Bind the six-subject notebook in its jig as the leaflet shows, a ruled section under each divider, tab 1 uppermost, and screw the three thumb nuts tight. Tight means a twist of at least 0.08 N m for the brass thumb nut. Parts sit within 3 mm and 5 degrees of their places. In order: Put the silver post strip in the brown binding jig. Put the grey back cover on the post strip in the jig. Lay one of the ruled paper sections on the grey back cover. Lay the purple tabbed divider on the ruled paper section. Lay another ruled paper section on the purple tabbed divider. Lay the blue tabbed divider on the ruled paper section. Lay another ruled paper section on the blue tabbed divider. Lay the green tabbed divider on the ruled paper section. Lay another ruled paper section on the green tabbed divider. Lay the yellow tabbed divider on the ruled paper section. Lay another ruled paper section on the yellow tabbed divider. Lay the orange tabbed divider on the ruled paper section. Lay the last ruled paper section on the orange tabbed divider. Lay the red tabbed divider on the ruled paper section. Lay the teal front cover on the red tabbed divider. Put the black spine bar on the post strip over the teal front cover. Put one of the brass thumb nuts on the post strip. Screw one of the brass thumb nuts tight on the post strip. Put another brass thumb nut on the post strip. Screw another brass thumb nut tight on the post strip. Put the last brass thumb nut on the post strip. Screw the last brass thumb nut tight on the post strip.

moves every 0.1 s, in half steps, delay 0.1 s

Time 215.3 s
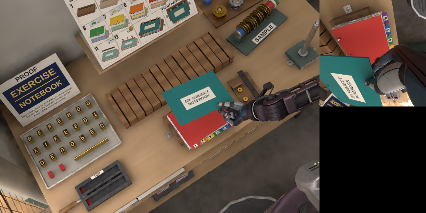C567 R529804372409511539502598479000t512535603i520544605m505544604r492536547l481535542e628763376

R516584485515486496500
R511568488510490497500
R506546495506496498500
R500524497
hold
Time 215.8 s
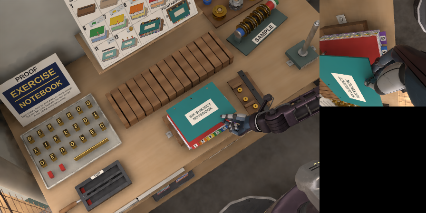C567 R532822370406509532506599490000t512535603i519544605m505544604r492536547l481535542e629771374

hold
hold
R502510499494500502500
R502520499487500503500
R502526499
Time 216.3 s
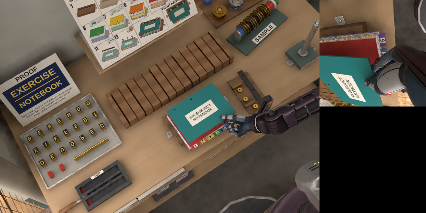C567 R532823370406509532506599490000t512535603i519544605m505544604r492536547l481535542e629772374

R500520500
R499514498498494501500
R500506500498490501500
R499502498500502500500
R499500496500516497500
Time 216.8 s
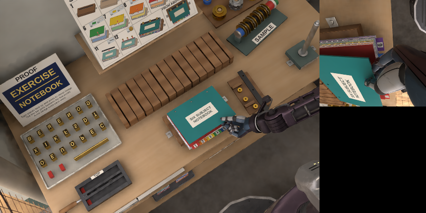C567 R532828370405510530505599484000t512535603i519543605m505544604r492536547l481535542e629773373

R496498495499514496500
R497496500496500495500
R498496501495492494500
R498500501492494493500
hold
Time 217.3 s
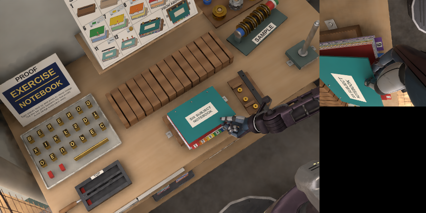C567 R532828370406513532508598482000t512535603i519543605m505544604r492536547l481535542e628773374

hold
hold
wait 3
R500500500
hold
hold
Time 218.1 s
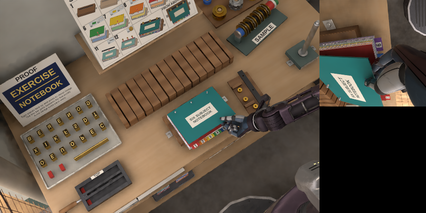C567 R532828370406516531510597480000t512535603i519543605m505544604r492536547l481535542e627772374

R499500498
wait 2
Rt502517493i498490496m499491496
R499498498t500499500i500499500m500499500
R499496498t500498500i500502500m500502500
R499494498t500497500i500504500m501504500
R500492497t500495500i500508500m500507500r500500501l500500501
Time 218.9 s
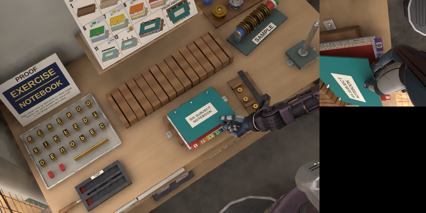C567 R532828370406516531510597480001t512532604i520545605m505546605r492536547l481535542e628772374

R502494493t500494500i500508500m500507500r500498505l501498504
R510498487t500496500i500505500m500504500r500499504l500499503
R517504476i500501500l501498505
R525502470r500500502
R525494470l501499503
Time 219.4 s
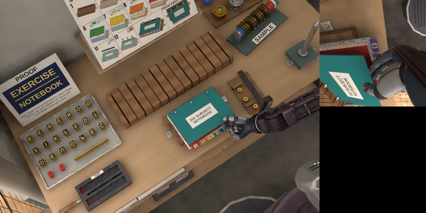C567 R534828367406516531510597480013t512527604i520553605m505553605r492535551l482533547e629771374

R522474480r500500502
R517454489r500500502l500500501
R516442495l500500501
R515442496r500500502
R509462498
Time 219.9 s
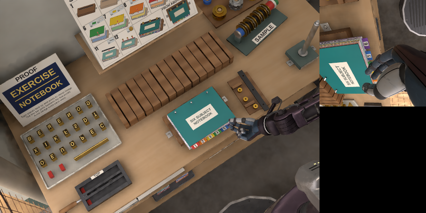C567 R539819364406516531510597480013t512527604i520552605m505553605r492534554l482532550e635768372

hold
R499498498
R499500498
hold
Rt500499501i500502501m500499500
Rt500491502i499511502m500494496
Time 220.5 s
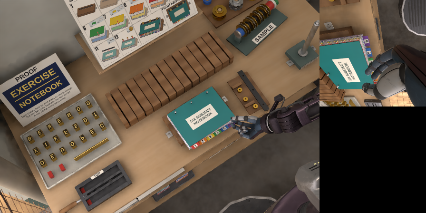C567 R540816364406516531510597480013t512526604i520552605m505553605r492534555l482532550e637765371

Rt500478502i497524502m499485481
Rt500469500i494531499m500485467
Rt500472497i495526496m500491467
Rt501482497i498514496
Ri498506498m501499492
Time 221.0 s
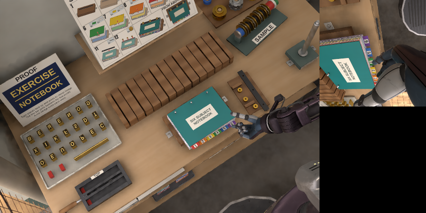C567 R540816364406516531510597480054t512495605i515586605m505536570r492534555l482532550e637765371

Rm500500496
Rm500501496
hold
R501502502494506499500t500508501i499491501
R505504509485516497500t499512497i499488497
R508508517478524495500t500512494i500488494
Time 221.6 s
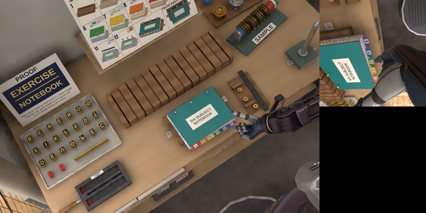C567 R540816364406516531510597480061t513490603i513589604m505537562r492534555l482532550e637765371

R510510523473528496500t500512488i500488487
R511512524471530495500t500511489i500490490
R513512523471532495500t501512492i501490493
R512510521471532495500t501510496i501491498
R510510523471532495500i501495500
